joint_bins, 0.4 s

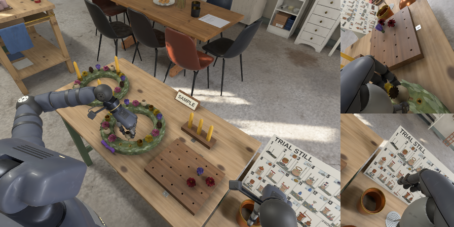R joints 91 82 -66 120 80 -83 37, 469 -363 216, 0 0 -100, 100 0 0, 96, tips 15 -12 123, 21 106 124, 4 106 125, -13 107 122, -28 104 102. L joints 66 69 -60 118 105 -69 -31, 434 215 97, 0 0 -100, -24 97 0, 16, tips 15 -26 124, 15 -68 125, 6 -45 63, -10 -43 56, -22 -42 51. Torso joints 649. Base. Camera 104 -287 869, 53 42 -73, 65 -76 4

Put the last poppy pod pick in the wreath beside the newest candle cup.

128 128 128 128 128 128 128 255 128 128 128 128 128 128 128 128 128 128 128 128 128 128 128 122 130 116 128 122 142 121 2 128 128 128 128 128 128 128 128 128 128 128 128 128 128 128 128 128 128 128
